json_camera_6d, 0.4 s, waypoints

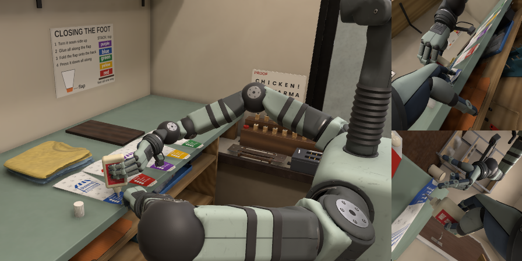R -215 109 968, -93 34 -15, 27 33 -90, 23, tips 12 18 105, 17 54 106, 3 53 106, -10 53 103. L -159 209 950, -32 65 69, 44 75 -50, 60, tips 12 10 103, 13 -89 104, 5 -37 63, -9 -34 55. Base. Camera 1331, 4 -94 -35
{"right": {"position": [-0.215, 0.109, 0.968], "rotation": [0.255, 0.881, 0.399, 0.269, 0.332, -0.904], "gripper": 0.023, "thumb": [0.012, 0.018, 0.105], "index": [0.017, 0.054, 0.106], "middle": [0.003, 0.053, 0.106], "ring": [-0.010, 0.053, 0.103]}, "left": {"position": [-0.159, 0.209, 0.950], "rotation": [0.843, -0.142, 0.519, 0.436, 0.745, -0.504], "gripper": 0.060, "thumb": [0.012, 0.010, 0.103], "index": [0.013, -0.089, 0.104], "middle": [0.005, -0.037, 0.063], "ring": [-0.009, -0.034, 0.055]}, "base": [0.000, 0.000, 0.000]}

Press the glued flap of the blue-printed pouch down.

{"right": {"position": [-0.215, 0.111, 0.968], "rotation": [0.257, 0.880, 0.400, 0.269, 0.333, -0.904], "gripper": 0.008, "thumb": [0.013, 0.033, 0.102], "index": [0.017, 0.045, 0.104], "middle": [0.003, 0.049, 0.104], "ring": [-0.011, 0.051, 0.102]}, "left": {"position": [-0.171, 0.219, 0.939], "rotation": [0.842, -0.143, 0.520, 0.438, 0.744, -0.505], "gripper": 0.060, "thumb": [0.013, 0.010, 0.104], "index": [0.013, -0.090, 0.104], "middle": [0.005, -0.037, 0.063], "ring": [-0.009, -0.033, 0.056]}, "base": [0.000, 0.000, 0.000]}
